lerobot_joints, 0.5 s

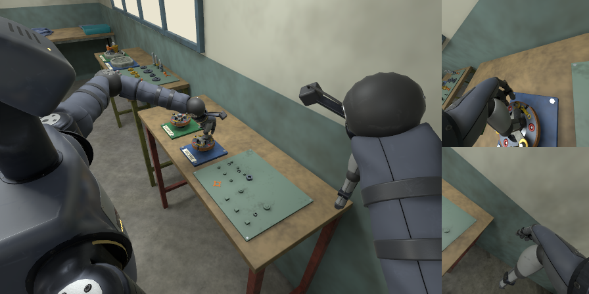R joints 100 60 -62 111 -101 98 -133, 505 -275 356, 0 0 -100, 100 0 0, 96, tips 15 -12 123, 21 106 124, 4 106 125, -13 107 122, -28 104 102. L joints 94 59 -111 97 51 -68 89, 593 389 60, 0 0 -100, -78 -62 0, 12, tips 18 -28 107, 18 -66 108, 7 -44 68, -10 -41 61, -22 -40 55. Torso joints 701. Base. Camera 131 -389 672, 45 67 -60, 83 -56 0
{"right_j1.pos": 100.0, "right_j2.pos": 59.7, "right_j3.pos": -62.2, "right_j4.pos": 110.7, "right_j5.pos": -100.9, "right_j6.pos": 98.4, "right_j7.pos": -133.2, "right_grip.pos": 100, "right_thumb_x.pos": 14.9, "right_thumb_y.pos": -12.0, "right_thumb_z.pos": 123.1, "right_index_x.pos": 21.1, "right_index_y.pos": 105.6, "right_index_z.pos": 124.2, "right_middle_x.pos": 3.9, "right_middle_y.pos": 106.3, "right_middle_z.pos": 125.3, "right_ring_x.pos": -12.5, "right_ring_y.pos": 106.7, "right_ring_z.pos": 121.6, "right_little_x.pos": -28.1, "right_little_y.pos": 104.4, "right_little_z.pos": 102.2, "left_j1.pos": 94.1, "left_j2.pos": 59.2, "left_j3.pos": -111.0, "left_j4.pos": 96.8, "left_j5.pos": 51.1, "left_j6.pos": -67.5, "left_j7.pos": 89.3, "left_grip.pos": 13, "left_thumb_x.pos": 18.0, "left_thumb_y.pos": -27.8, "left_thumb_z.pos": 106.6, "left_index_x.pos": 17.8, "left_index_y.pos": -65.7, "left_index_z.pos": 108.3, "left_middle_x.pos": 6.6, "left_middle_y.pos": -44.0, "left_middle_z.pos": 68.0, "left_ring_x.pos": -10.3, "left_ring_y.pos": -40.8, "left_ring_z.pos": 60.6, "left_little_x.pos": -21.5, "left_little_y.pos": -39.9, "left_little_z.pos": 54.6, "t1.pos": 700.7, "forward.pos": 0.0, "left.pos": 0.0, "turn_left.pos": 0.0}

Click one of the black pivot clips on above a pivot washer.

{"right_j1.pos": 100.0, "right_j2.pos": 59.8, "right_j3.pos": -62.2, "right_j4.pos": 110.7, "right_j5.pos": -100.9, "right_j6.pos": 98.4, "right_j7.pos": -133.3, "right_grip.pos": 100, "right_thumb_x.pos": 14.9, "right_thumb_y.pos": -12.0, "right_thumb_z.pos": 123.1, "right_index_x.pos": 21.1, "right_index_y.pos": 105.6, "right_index_z.pos": 124.3, "right_middle_x.pos": 3.9, "right_middle_y.pos": 106.3, "right_middle_z.pos": 125.3, "right_ring_x.pos": -12.6, "right_ring_y.pos": 106.7, "right_ring_z.pos": 121.6, "right_little_x.pos": -28.2, "right_little_y.pos": 104.3, "right_little_z.pos": 102.2, "left_j1.pos": 96.7, "left_j2.pos": 60.6, "left_j3.pos": -108.9, "left_j4.pos": 100.1, "left_j5.pos": 53.3, "left_j6.pos": -66.6, "left_j7.pos": 81.6, "left_grip.pos": 13, "left_thumb_x.pos": 17.1, "left_thumb_y.pos": -27.7, "left_thumb_z.pos": 106.4, "left_index_x.pos": 17.5, "left_index_y.pos": -66.0, "left_index_z.pos": 107.6, "left_middle_x.pos": 6.6, "left_middle_y.pos": -44.0, "left_middle_z.pos": 73.6, "left_ring_x.pos": -10.3, "left_ring_y.pos": -40.6, "left_ring_z.pos": 65.2, "left_little_x.pos": -21.1, "left_little_y.pos": -38.9, "left_little_z.pos": 58.6, "t1.pos": 700.7, "forward.pos": 0.0, "left.pos": 0.0, "turn_left.pos": 0.0}
